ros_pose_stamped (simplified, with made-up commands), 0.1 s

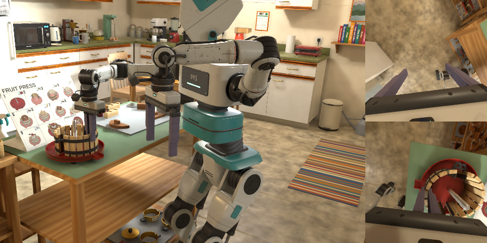R 544 -162 96, -1 -1 -100, 46 -89 0, 10. L 494 355 243, 0 0 -100, 0 -100 0, 128. Base. Camera 970 1216 630, -51 -80 -30, -85 53 4
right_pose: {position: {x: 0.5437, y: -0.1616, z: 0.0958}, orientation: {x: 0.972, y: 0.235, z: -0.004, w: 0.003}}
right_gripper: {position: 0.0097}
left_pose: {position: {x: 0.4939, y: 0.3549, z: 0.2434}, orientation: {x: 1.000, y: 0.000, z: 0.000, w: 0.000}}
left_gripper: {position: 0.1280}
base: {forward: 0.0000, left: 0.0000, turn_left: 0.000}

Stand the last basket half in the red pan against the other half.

right_pose: {position: {x: 0.5479, y: -0.1700, z: 0.0908}, orientation: {x: 0.972, y: 0.234, z: -0.003, w: 0.004}}
right_gripper: {position: 0.0000}
left_pose: {position: {x: 0.4935, y: 0.3550, z: 0.2437}, orientation: {x: 1.000, y: 0.000, z: 0.000, w: 0.000}}
